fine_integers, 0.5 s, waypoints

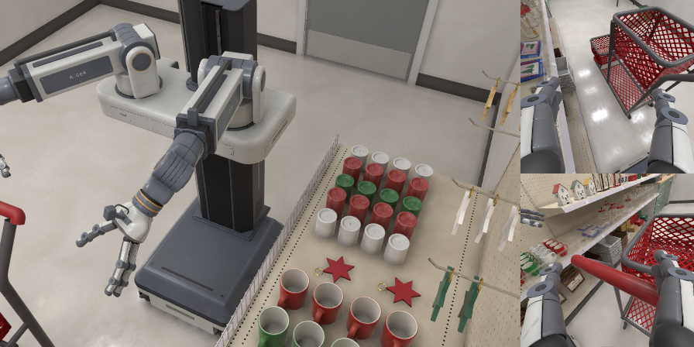R 591 -252 367, 72 63 -29, 63 -77 -13, 126, tips 0 -75 146, 12 74 147, -12 74 147. L 655 183 379, 75 -34 -57, -41 -91 0, 126, tips 0 75 145, 12 -74 147, -12 -74 147. Camera 996 720 1198, -63 -31 -71, -44 90 0
59088,-25220,36735,-20948,-6318,-14746,12610,0,-7487,14560,1152,7360,14675,-1151,7361,14675,65474,18297,37902,25641,-5563,13435,12610,0,7516,14544,1152,-7410,14652,-1151,-7410,14652

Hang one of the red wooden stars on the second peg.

59116,-25229,36858,-20948,-6318,-14746,12610,0,-7487,14560,1152,7360,14675,-1151,7361,14675,65499,18299,36526,25641,-5563,13435,12610,0,7516,14544,1152,-7410,14652,-1151,-7410,14652
